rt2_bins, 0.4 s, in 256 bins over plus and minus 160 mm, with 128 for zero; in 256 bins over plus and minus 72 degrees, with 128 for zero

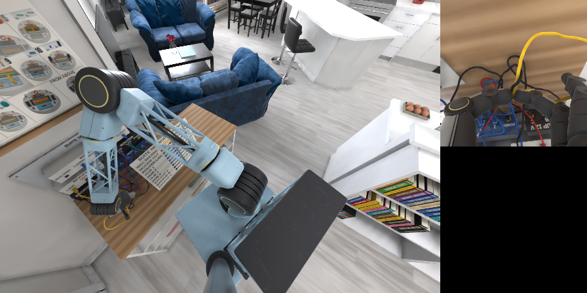R 506 451 921, 41 8 -91, 1 100 9, 0, tips 0 -13 158, 30 94 176, 0 9 160, -30 95 176. Base. Camera -7 158 1809, 41 -35 -84, -65 -76 0

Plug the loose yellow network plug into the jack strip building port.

0 142 143 157 125 128 127 255 128 128 128 128 128 128 128 128 128 128 128 128 128 128 128
